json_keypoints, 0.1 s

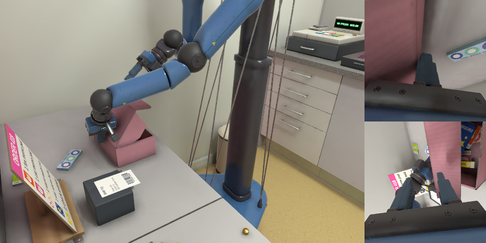R 472 -1 258, 78 2 -62, -62 -2 -78, 46. L 623 3 70, 1 -50 -87, 100 1 1, 0. Base. Camera 814 923 608, -46 -76 -46, -86 51 0
{"right": {"points": [377.8, -3.3, 333.2, 492.1, 0.3, 284.1, 450.9, -1.3, 232.5]}, "left": {"points": [621.3, 63.4, 173.7, 632.5, 3.5, 69.9, 612.5, 3.4, 69.7]}, "base": [0.0, 0.0, 0.000]}

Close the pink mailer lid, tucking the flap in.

{"right": {"points": [390.0, -9.6, 316.9, 503.1, -1.9, 265.5, 461.0, -4.8, 214.8]}, "left": {"points": [621.4, 63.3, 173.5, 632.7, 3.4, 69.7, 612.7, 3.2, 69.5]}}
